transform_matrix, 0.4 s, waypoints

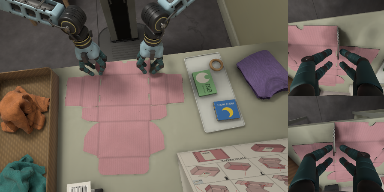R 497 -94 839, 26 7 -96, 7 99 9, 16, tips 19 -15 132, 19 16 131, -19 16 131, -19 -16 131. L 518 116 840, 24 -11 -96, 12 99 -9, 17, tips 19 16 131, 19 -17 131, -19 -17 131, -19 17 131. Base. Camera 865 67 1507, -33 2 -94, 12 99 -2
right matrix: -0.962 0.069 0.263 0.497 0.089 0.994 0.067 -0.094 -0.257 0.088 -0.962 0.839; gripper: 0.016; thumb: 0.019 -0.015 0.132; index: 0.019 0.016 0.131; middle: -0.019 0.016 0.131; ring: -0.019 -0.016 0.131
left matrix: -0.962 0.119 0.245 0.518 0.093 0.989 -0.113 0.116 -0.255 -0.086 -0.963 0.840; gripper: 0.017; thumb: 0.019 0.016 0.131; index: 0.019 -0.017 0.131; middle: -0.019 -0.017 0.131; ring: -0.019 0.017 0.131
base: 0.000 0.000 0.000

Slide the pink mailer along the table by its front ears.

right matrix: -0.963 0.069 0.261 0.496 0.089 0.994 0.067 -0.093 -0.255 0.088 -0.963 0.839; gripper: 0.000; thumb: 0.019 -0.006 0.131; index: 0.019 0.009 0.131; middle: -0.019 0.009 0.131; ring: -0.019 -0.009 0.131
left matrix: -0.962 0.114 0.248 0.518 0.088 0.990 -0.112 0.116 -0.258 -0.086 -0.962 0.840; gripper: 0.004; thumb: 0.019 0.008 0.131; index: 0.019 -0.011 0.131; middle: -0.019 -0.011 0.131; ring: -0.019 0.011 0.131
